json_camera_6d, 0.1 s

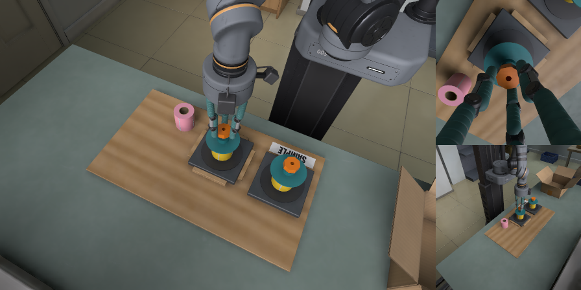R 15 -40 668, -3 53 85, 82 49 -28, 35. Camera 687, 3 -52 -85
{"arm": {"position": [0.015, -0.040, 0.668], "rotation": [0.565, -0.690, 0.453, 0.824, 0.495, -0.275], "gripper": 0.035}}

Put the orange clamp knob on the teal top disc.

{"arm": {"position": [0.015, -0.039, 0.669], "rotation": [0.565, -0.690, 0.453, 0.824, 0.495, -0.275], "gripper": 0.000}}
